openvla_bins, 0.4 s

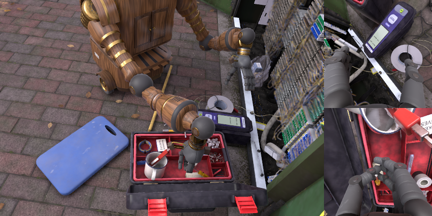R 95 231 940, -17 71 68, -1 -69 72, 0, tips 0 -1 143, 23 0 144, 0 10 149, -23 0 145. L 378 -117 1199, -10 96 25, -54 -26 80, 126, tips 0 76 145, 23 -74 147, 0 -74 147, -23 -74 147. Camera 1097, 8 -64 -77

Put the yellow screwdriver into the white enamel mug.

138 126 123 118 103 128 1 128 127 129 128 128 128 128 128 128 128 128 128 129 127 129 128 128 128 255 128 128 128 128 128 128 128 128 128 128 128 128
